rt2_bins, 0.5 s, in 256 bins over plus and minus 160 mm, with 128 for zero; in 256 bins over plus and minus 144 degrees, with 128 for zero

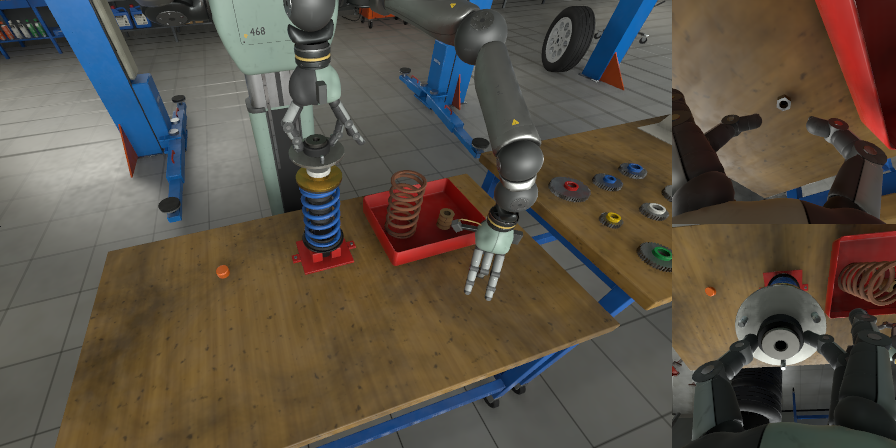R 444 2 357, 0 -1 -100, 0 100 -1, 50, tips 0 -39 145, 23 78 145, 0 29 147, -23 85 143. L 639 358 45, 0 0 -100, -78 62 1, 47, tips 0 33 129, 23 -103 129, 0 -31 130, -23 -103 129. Base. Camera 990 -126 686, -67 20 -72, 30 95 -2

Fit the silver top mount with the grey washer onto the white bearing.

0 128 128 116 128 128 128 184 128 128 128 128 128 128 128 128 128 128 128 128 128 128 128 128 128 128 159 128 128 128 128 128 128 128 128 128 128 128 128 128 128 128
